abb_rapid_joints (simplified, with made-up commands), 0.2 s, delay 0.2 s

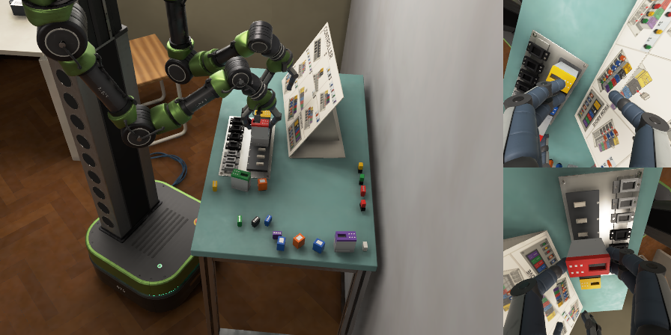R joints -46 15 107 -5 -82 -160, 435 160 134, -9 12 -99, -88 -47 2, 49, tips 0 -32 145, 12 35 146, -12 34 146. L joints 9 -6 136 -27 -98 -147, 402 325 153, 0 0 -100, 59 81 0, 63, tips 0 41 145, 12 -40 146, -12 -40 146. Torso joints 640. Base. Camera 1104 -943 1303, -37 58 -73, 84 54 1
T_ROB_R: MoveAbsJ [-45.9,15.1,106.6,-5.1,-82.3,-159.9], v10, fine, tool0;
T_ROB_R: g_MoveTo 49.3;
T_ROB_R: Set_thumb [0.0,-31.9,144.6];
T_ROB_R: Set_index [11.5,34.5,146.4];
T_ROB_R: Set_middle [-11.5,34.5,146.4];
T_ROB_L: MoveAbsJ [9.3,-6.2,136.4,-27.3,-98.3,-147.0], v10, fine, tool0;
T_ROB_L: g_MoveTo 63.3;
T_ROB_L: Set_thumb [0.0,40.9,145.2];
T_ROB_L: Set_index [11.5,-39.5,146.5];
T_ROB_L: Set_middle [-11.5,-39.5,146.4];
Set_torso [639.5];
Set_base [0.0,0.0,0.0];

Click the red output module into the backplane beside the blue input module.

T_ROB_R: MoveAbsJ [-45.8,12.9,102.8,-5.1,-76.3,-159.4], v150, fine, tool0;
T_ROB_R: g_MoveTo 34.7;
T_ROB_R: Set_thumb [0.0,0.1,132.6];
T_ROB_R: Set_index [11.5,5.5,137.4];
T_ROB_R: Set_middle [-11.5,5.5,137.4];
T_ROB_L: g_MoveTo 63.4;
T_ROB_L: Set_thumb [0.0,40.8,145.2];
T_ROB_L: Set_index [11.5,-40.3,146.5];
T_ROB_L: Set_middle [-11.5,-40.3,146.4];
Set_base [0.1,0.1,0.0];
